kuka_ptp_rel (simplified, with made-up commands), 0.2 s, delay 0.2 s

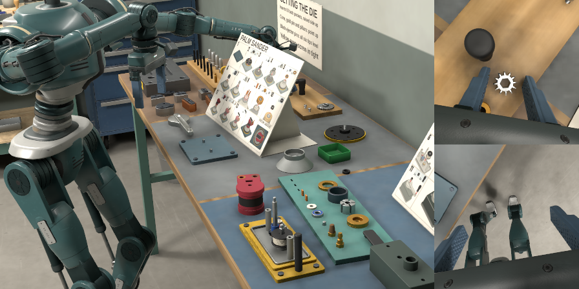R joints 106 41 -87 113 -74 97 -107, 392 -139 263, 0 0 -100, 0 -100 0, 110. L joints 58 67 -68 41 -68 60 -61, 511 620 34, 43 -19 -88, -41 -91 -1, 44. Torso joints 443. Base. Camera 1248 -1615 832, -39 84 -39, 92 39 -6

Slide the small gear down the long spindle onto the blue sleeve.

L: PTP_REL {A1 0.00, A2 -0.07, A3 0.06, A4 -0.24, A5 0.14, A6 0.18, A7 -0.16}
L: GRIP(4.2)
